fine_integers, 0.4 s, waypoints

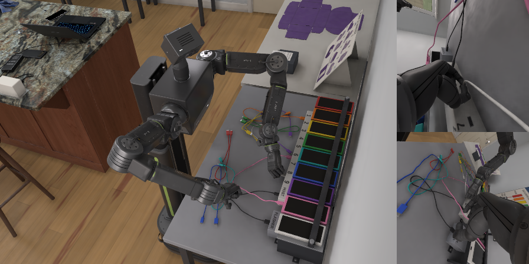R 383 -347 161, 34 0 -94, 0 100 0, 16, tips 14 19 91, 14 59 92, 6 37 62, -8 34 55, -18 33 50. L 492 -70 21, 56 -1 -83, 1 100 0, 0, tips 16 -30 88, 17 -41 89, 6 -38 53, -9 -36 47, -18 -35 43. Base. Camera 712 -1091 1370, -35 61 -71, 91 39 -11
38291,-34745,16105,24,27928,68,1583,1413,1936,9091,1400,5884,9152,559,3673,6218,-815,3407,5523,-1799,3285,5001,49226,-6997,2087,79,25479,-88,0,1564,-2999,8802,1655,-4110,8906,570,-3790,5300,-871,-3558,4721,-1835,-3540,4321,0,0,0

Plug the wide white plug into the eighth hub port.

38526,-34752,16007,24,27949,68,1610,1416,1931,9092,1375,5877,9152,560,3673,6227,-817,3406,5526,-1781,3286,5012,49013,-7038,2172,83,25489,-75,1225,1448,-1981,9143,1447,-5890,9139,570,-3685,5852,-874,-3357,5435,-1742,-3342,4933,-5,3,0
